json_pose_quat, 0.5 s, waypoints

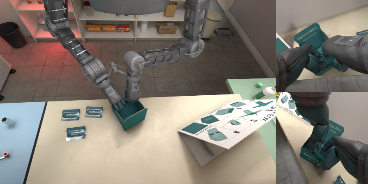R 312 -64 64, -6 17 -98, 87 50 4, 32, tips 15 23 124, 21 70 126, 4 70 126, -12 71 121. L 299 -27 78, -20 -25 -95, -92 -28 27, 0, tips 14 -42 123, 24 -44 123, 4 -48 124, -12 -50 121. Camera 660 -44 745, -51 10 -86, 9 99 7
{"right": {"position": [0.312, -0.064, 0.064], "rotation": [0.068, -0.497, -0.863, -0.060], "gripper": 0.032, "thumb": [0.015, 0.023, 0.124], "index": [0.021, 0.070, 0.126], "middle": [0.004, 0.070, 0.126], "ring": [-0.012, 0.071, 0.121]}, "left": {"position": [0.299, -0.027, 0.078], "rotation": [0.164, 0.800, -0.577, -0.007], "gripper": 0.000, "thumb": [0.014, -0.042, 0.123], "index": [0.024, -0.044, 0.123], "middle": [0.004, -0.048, 0.124], "ring": [-0.012, -0.050, 0.121]}}

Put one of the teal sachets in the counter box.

{"right": {"position": [0.338, -0.101, 0.121], "rotation": [0.059, -0.518, -0.844, -0.128], "index": [0.021, 0.069, 0.126], "middle": [0.004, 0.071, 0.126], "ring": [-0.012, 0.070, 0.122]}, "left": {"position": [0.297, -0.022, 0.060], "rotation": [0.156, 0.803, -0.575, -0.009], "thumb": [0.017, -0.059, 0.117], "index": [0.020, -0.039, 0.120], "middle": [0.004, -0.046, 0.122], "ring": [-0.012, -0.049, 0.121]}}
